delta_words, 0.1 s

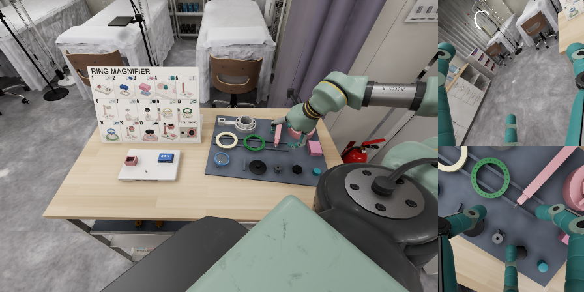R 232 488 489, -19 92 34, 97 22 -5, 71, tips 0 -43 147, 38 22 146, -37 22 146. L -517 303 -201, -41 9 91, 90 19 39, 142, tips 0 82 147, 71 -41 147, -71 -41 147. Base. Head -40 49. Camera 1424, 0 75 66, 100 0 0

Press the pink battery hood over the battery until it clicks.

R right 77 down 10 away 11 tipnear 10 cw 2 tipright 7 open 1t500500500i500500500m500500500 L right 0 B500500500
